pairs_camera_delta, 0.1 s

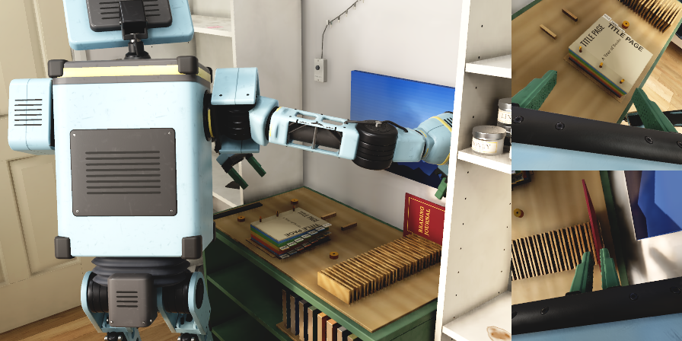R 517 63 1558, -20 75 64, 82 -23 52, 12. L -9 26 1796, 65 75 -9, -48 31 -82, 110. Base. Camera 817, -4 -94 -34

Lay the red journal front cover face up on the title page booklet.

R: position x=+0 y=+5 z=+2 rotation rx=+0.0 ry=+0.1 rz=+0.0 | L: position x=+0 y=+0 z=+0 | base forward=+0 left=+0 turn_left=+0.0
